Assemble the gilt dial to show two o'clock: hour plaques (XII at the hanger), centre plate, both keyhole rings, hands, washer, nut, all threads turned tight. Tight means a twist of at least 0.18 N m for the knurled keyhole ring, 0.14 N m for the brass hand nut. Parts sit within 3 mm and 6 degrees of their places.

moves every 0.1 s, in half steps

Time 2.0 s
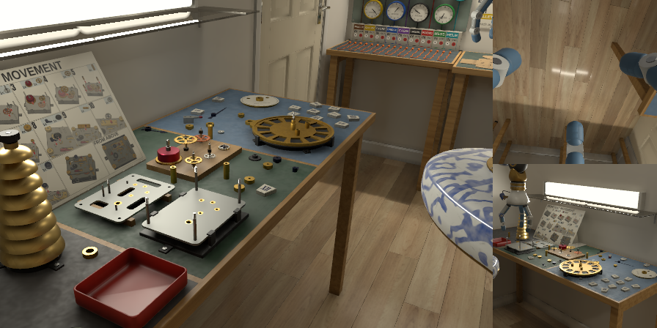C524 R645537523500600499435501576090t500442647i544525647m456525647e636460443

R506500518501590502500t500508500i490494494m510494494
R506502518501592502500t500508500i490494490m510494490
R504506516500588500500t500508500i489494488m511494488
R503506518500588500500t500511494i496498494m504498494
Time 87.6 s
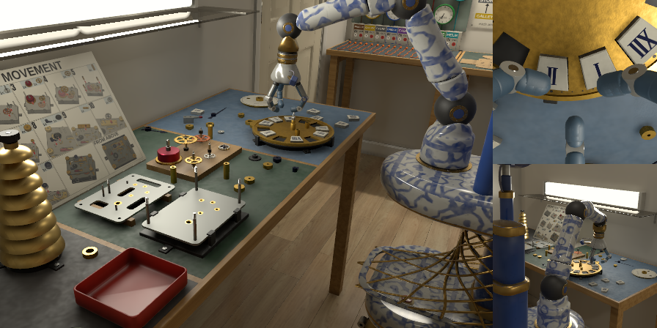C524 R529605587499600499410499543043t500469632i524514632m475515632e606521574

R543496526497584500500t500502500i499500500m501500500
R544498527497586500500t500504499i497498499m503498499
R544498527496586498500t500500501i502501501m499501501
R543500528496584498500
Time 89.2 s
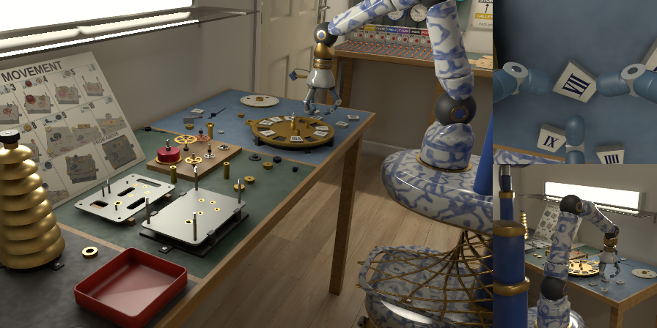C524 R558613605497600495572506569040t500472633i524514633m476514632e623514572

hold
R500502500
R500512500
R500522500502500499500
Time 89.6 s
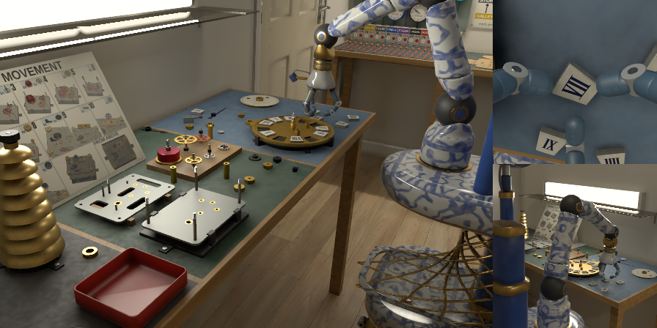C524 R558615605497600495572505570040t500472633i524514633m476514632e622514572

R500522500
R500516500
R500508500
hold
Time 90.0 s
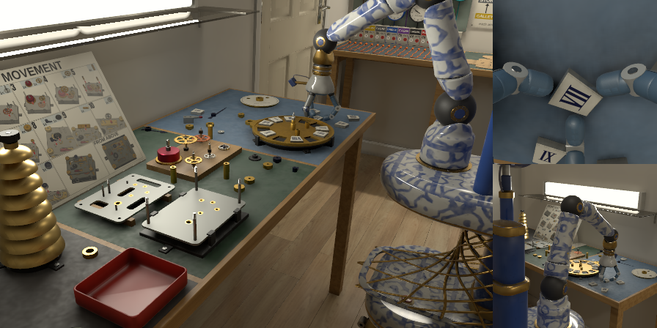C524 R558618605497600496572505570040t500472633i524514633m476514632e621514572

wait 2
Rt500506500i496498500m504497500
hold
Ri496498500m504498500
Rt500503500i496497500m504498500
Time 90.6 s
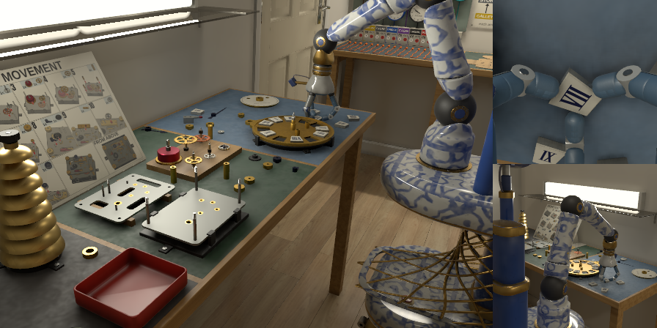C524 R558618605497600496572505570031t500477633i521512633m479512633e621514572

Rt500503500i496497500m504498500
Rt500499499i498499499m501499499
Rt500501497i495498496m505497496
Rt500504496i491496494m508496494
R500488500t500505497m509496495
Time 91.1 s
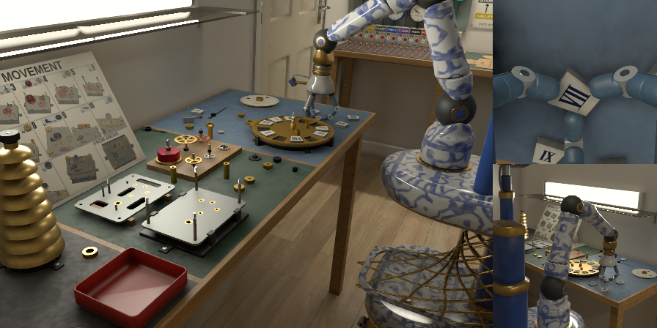C524 R558618605497600496572505570029t500478631i520511632m480511632e621514572

R502468499500498500500i491496495
R499446491500490500500
R495430479500480500500
R492430461500466500500
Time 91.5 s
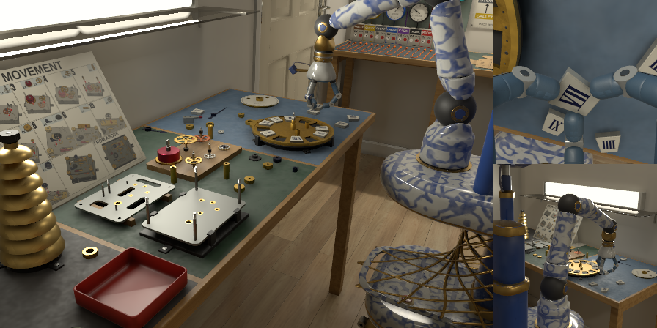C524 R557607602497600496566505575029t500478631i520511632m480511632e626513571

R488440439500452500500
R484458423502444499500
R481472412502446499500
R479484406499450498500
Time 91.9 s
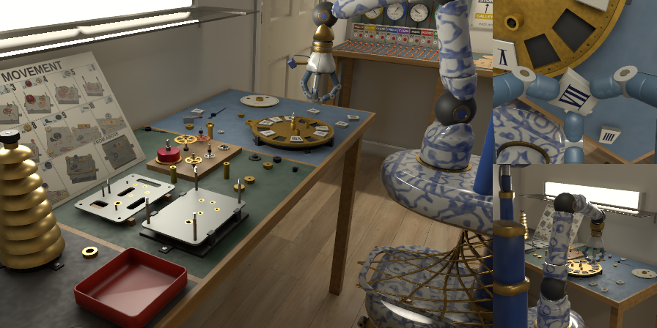C524 R554597586499600497532504595029t500478631i520511632m480511632e630511568

R479492402499452498500
R478498400499454498500
R479504399499452498500
R481508405497450500500
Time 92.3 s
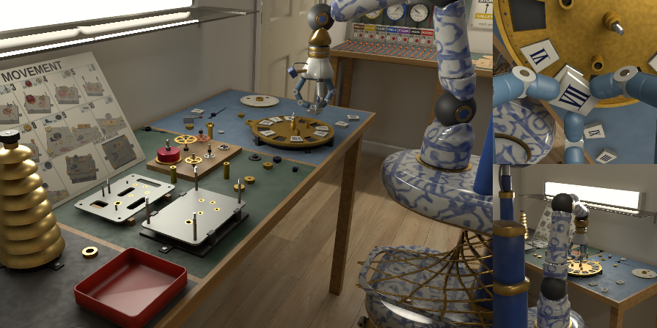C524 R548597561502600497490504599029t500478631i520511632m480511632e626512564

R482514414497446500500
R484522430497448500500
R489534447498454501500
R492536464498468501500
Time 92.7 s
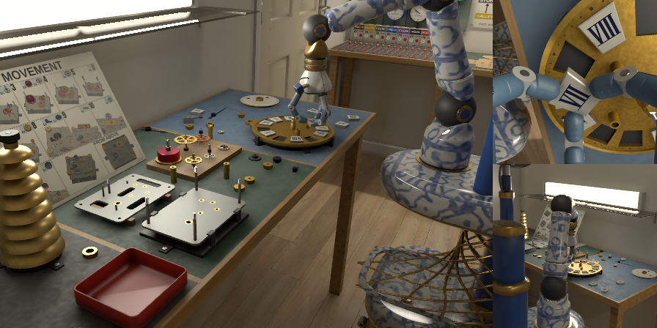C524 R545603547504600497454504589029t500478631i520511632m480511632e620514561

R496536481498482501500
R498528494498492501500
Rt500504499i490496494m510496494
hold
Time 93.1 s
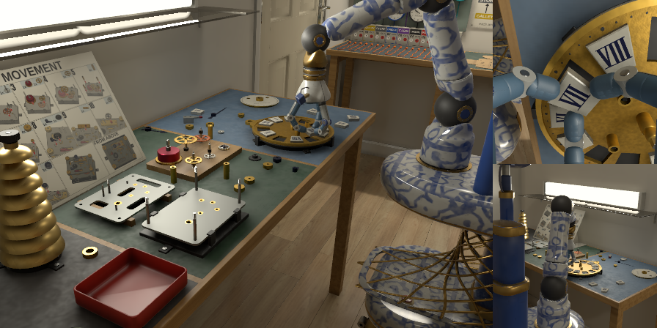C524 R545607545504600497449505586029t500478632i520511632m480511632e617516560

hold
hold
R501510502
R502518503
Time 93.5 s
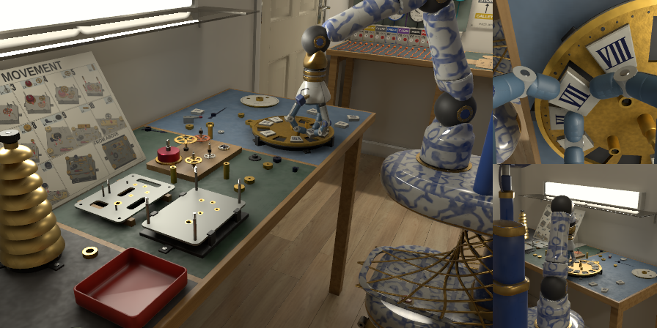C524 R545609546504600496449505586029t500478632i520511632m480511632e617516560

R501516502
R500510500
R500508500
R500508500
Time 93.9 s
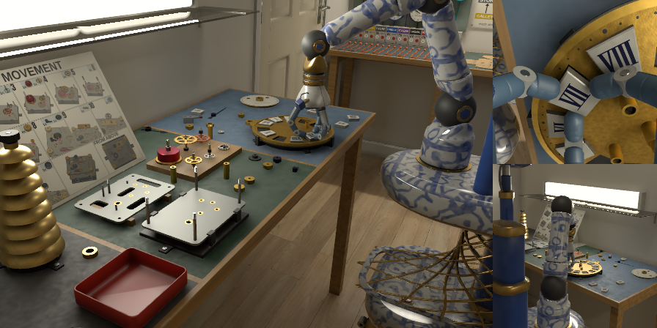C524 R545611546504600496450505586029t500478632i520510632m480510632e617516560

hold
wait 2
Rt500502499i495498497m505498497
R500498500t500499500i499500500m501500500
R500496500i501501500m499501500
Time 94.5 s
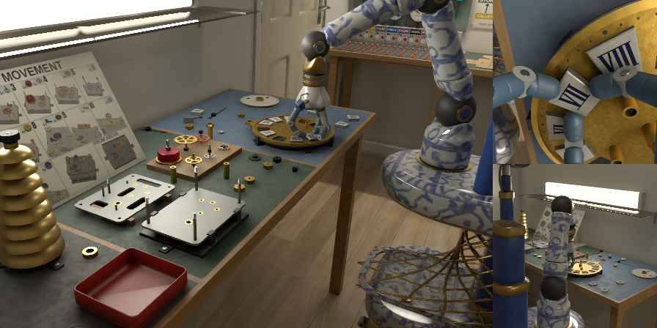C524 R545611546504600496450505586029t500477632i520510632m480510632e616516560

R501492502500502500500t500498500i502501500m498501500
R504476505500504500500t500497500i503502500m497502500
R510462510500508500500t500495500i504503500m497502500
R526458526502524499500m498502500
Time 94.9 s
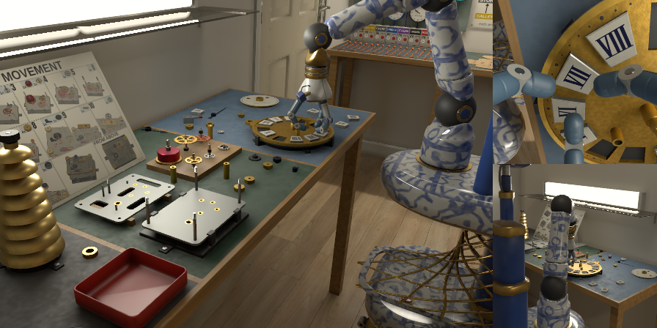C524 R547605548503600496455505589037t500473632i523513632m477512632e619515561

R543460543502540499500t500498500
R557468555502550499500
R564478562503558498500
R563484563503560498500
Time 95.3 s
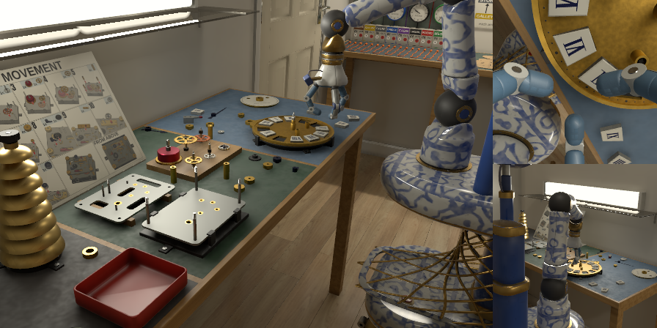C524 R559599560502600497494504600040t500472632i525514632m476513632e633511564

R564488565503560498500
R566490564503560498500
R567492565503560498500
R564494565503560498500
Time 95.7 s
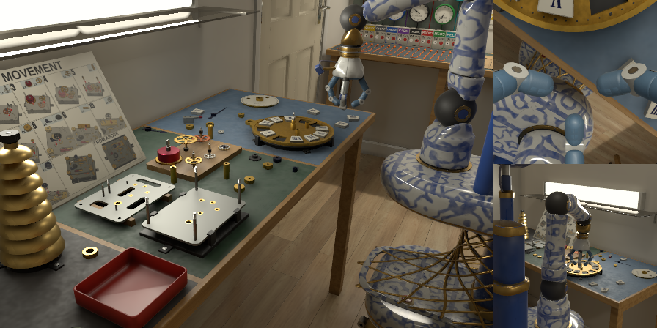C524 R574597574501600497539502592040t500472632i525514632m476513632e648509566

R564496565503560498500
R564498565503558498500e553502506
R565500566503560498500
R565500566503560498500
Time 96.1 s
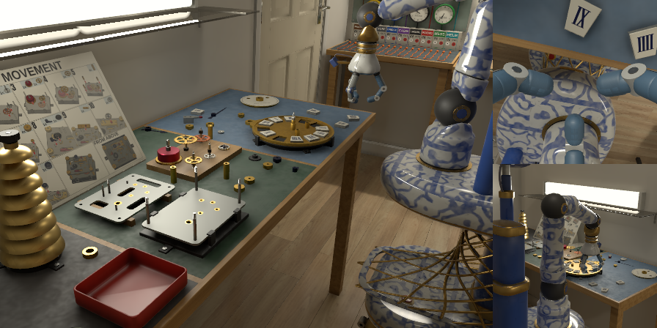C524 R589597589501600498576501564040t500472632i525514632m476513632e661510567

R565500566503560498500
R565502566502562499500
R564502565503560500500
R567504565504560499500
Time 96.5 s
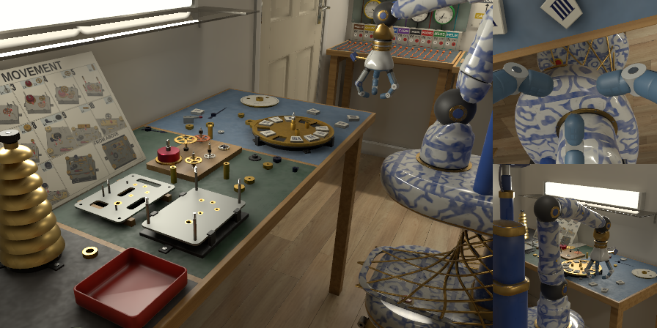C524 R603597603500600498597501523040t500472632i525514632m476513632e669511563

R563504563503556498500
R553504556502550499500
R545506546502542499500
R535508534503532498500
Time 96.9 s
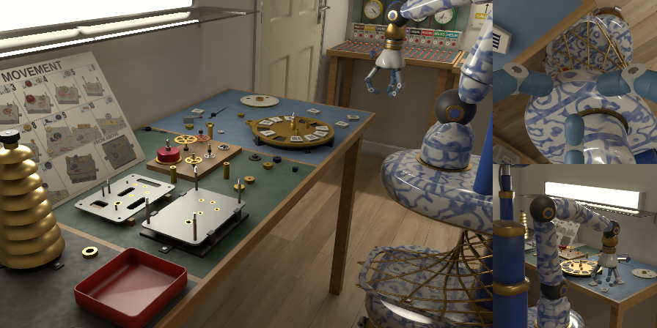C524 R615599614500600499599500487040t500472632i525514632m476513632e670512560

R523508525502522499500
R512506513502510499500
Re504502505
hold
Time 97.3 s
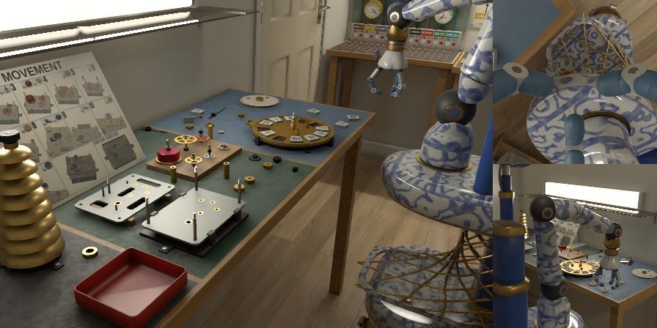C524 R617600616500600500598500480040t500472632i525514632m476513632e670512560

hold
hold
B502505500
B507514500
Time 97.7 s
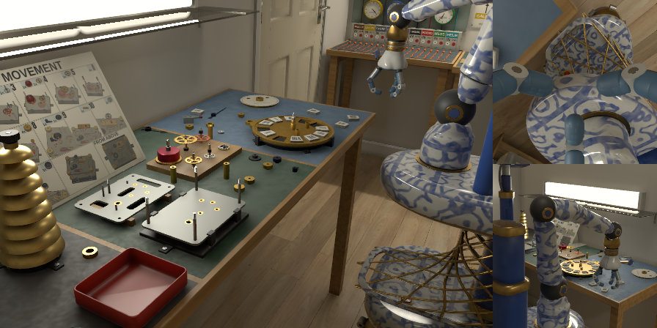C524 R616600615500600500598500480040t500472632i525514632m476513632e670512560

B512525501
B516534501
B519542501
B522548501
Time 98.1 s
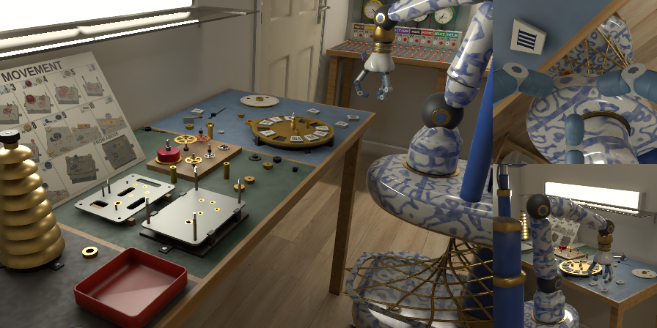C524 R601600605500600500598500480040t500472632i525514632m476513632e657512551

B525554502
B526557502
B527558501
B527558501
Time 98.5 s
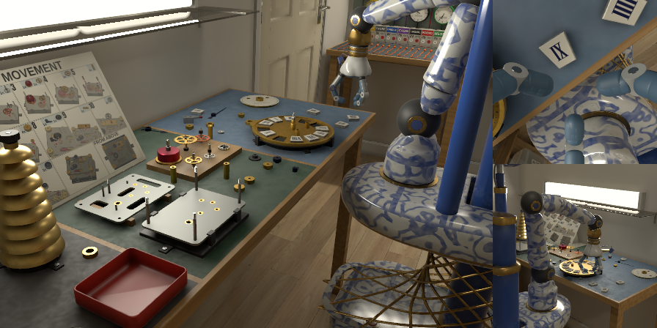C524 R578600588500600500598500481040t500472632i525514632m476513632e635512534

B526556502
B523551502
B521546501
B518538501
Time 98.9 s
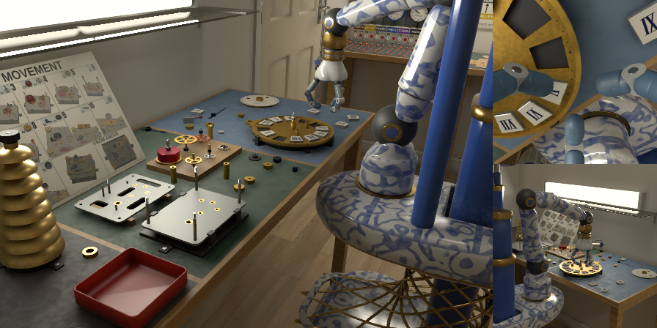C524 R558600573500600500598500481040t500472632i525514632m476513632e614512519

B514529501
B509520500
B504510500
hold
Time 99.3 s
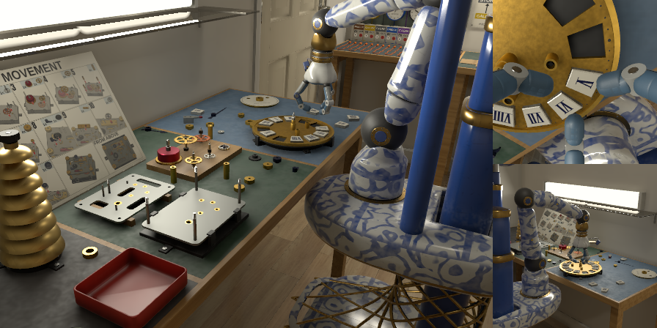C524 R551600568500600500598500481040t500472632i525514632m476513632e606512513

hold
hold
hold
hold
R514492512500508500500
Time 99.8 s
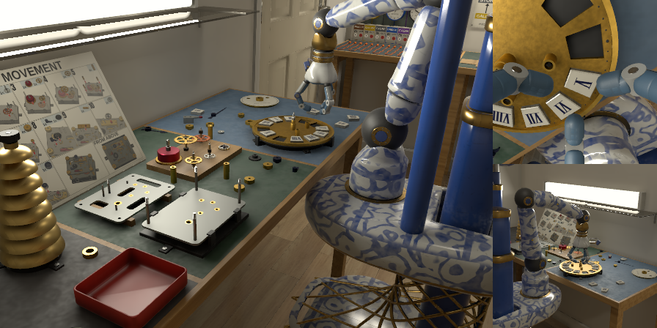C524 R552600568500600500598500481040t500472632i525514632m476513632e606512513

R530484528500518500500
R547486548500528500500
R561494564500536500500
R571510572500542500500
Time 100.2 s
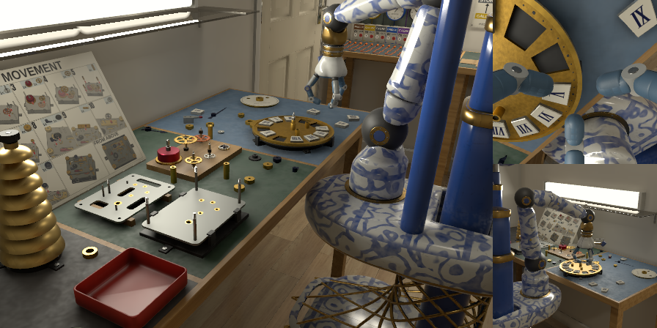C524 R560597576500600500594500465040t500472632i525514632m476513632e604511512

R573526571502544499500
R559546558502536499500
R540560542502524499500
R522558524500514497500
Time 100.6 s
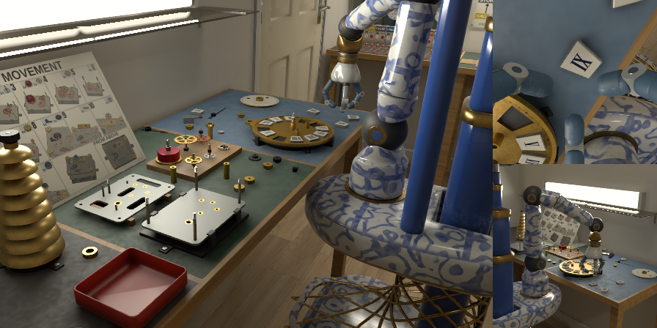C524 R575606590499600499579500439040t500472632i525514632m476513632e593509519

R509546509
R504526502
R500508500503500500500
hold
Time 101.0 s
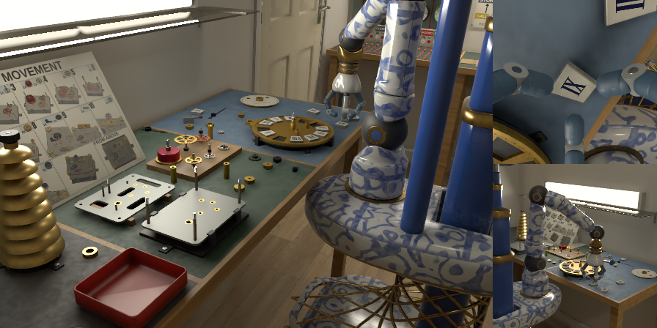C524 R576613591500600500577500437040t500472632i525514632m476513632e589509522

hold
R499512498
R498524497499502498500
R498524497
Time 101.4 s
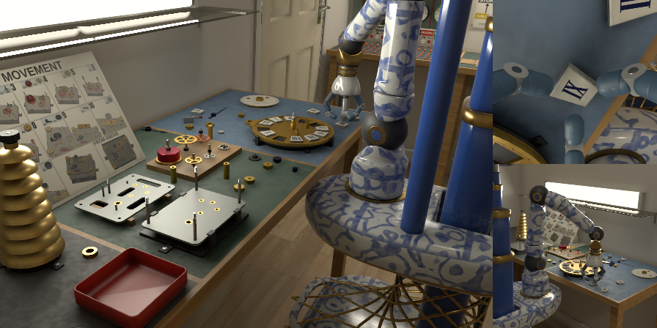C524 R576615591500600500577500436040t500472632i525514632m476513632e588509523

R499516498
R502508499
hold
R500500500
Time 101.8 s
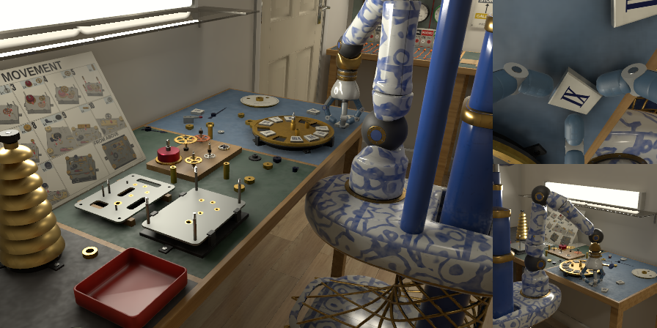C524 R576618591501600500577499436040t500472632i525514632m476513632e586509524

hold
Rt500504500i498499500m502499500
Rt500506500i496498500m504498500
Ri496498500
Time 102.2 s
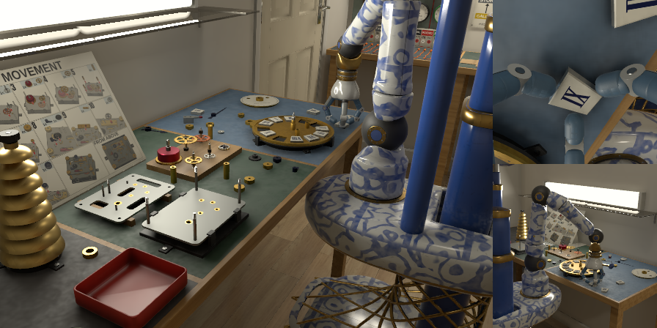C524 R575618591501600500577499436037t500474633i524513632m477513632e586509525

Rt500503500i496498500m504498500
Rt500502500i496498500m504498500
Rt500503500i499500500m501499500
Rt500500499i497498498m503499498
Rt500502497i493496496m506497496
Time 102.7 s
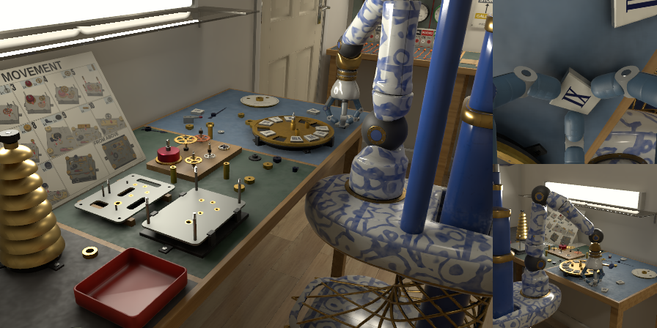C524 R575618591501600500577499436029t500478632i521511633m480511632e586509524

R500496500t500504496i490495494m509495494
R500476500
R498454497500496500500t500504498
R485434486500484500500
